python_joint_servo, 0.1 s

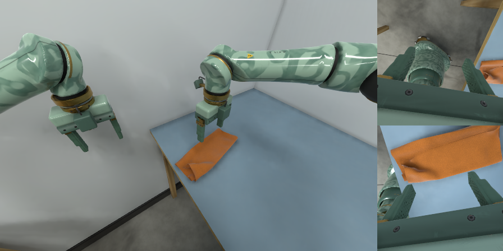R joints 117 25 -103 96 -107 99 -3, 509 -95 968, 0 -1 -100, 65 -76 0, 90. L joints 94 49 -67 115 146 -138 -34, 453 224 1002, 0 -1 -100, 46 -89 1, 80. Torso joints 258. Base. Head -3 43. Camera 183 -3 1298, 73 -4 -68, -5 -100 0
right.servo_j([2.036, 0.442, -1.804, 1.671, -1.871, 1.734, -0.056])
right.gripper.move(0.090)
left.servo_j([1.636, 0.861, -1.162, 2.012, 2.546, -2.407, -0.599])
left.gripper.move(0.080)
torso.move(0.258)
base.move(0.000, 0.000, 0.000)
head.move(-0.053, 0.750)

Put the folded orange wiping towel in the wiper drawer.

right.servo_j([2.036, 0.444, -1.804, 1.673, -1.871, 1.733, -0.056])
left.servo_j([1.638, 0.860, -1.163, 2.012, 2.548, -2.407, -0.597])
base.move(0.000, 0.002, 0.018)
head.move(-0.056, 0.750)
